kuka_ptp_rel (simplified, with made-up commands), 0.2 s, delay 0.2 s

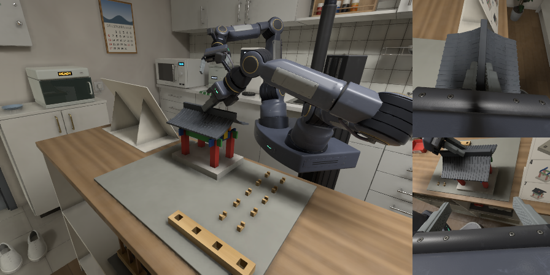R joints -33 -4 -24 105 25 59 123, 411 -108 1202, 29 70 -66, 83 -53 -19, 110. L joints 68 59 107 110 115 -60 -6, 487 174 1098, 48 -58 -66, -77 -63 0, 13. Torso joints 527. Base. Camera 610 846 1269, -16 -91 -38, -99 17 1

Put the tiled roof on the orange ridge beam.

L: PTP_REL {A1 0.18, A2 0.24, A3 -0.32, A4 0.36, A5 -0.32, A6 0.35, A7 0.00}
L: GRIP(0.0)
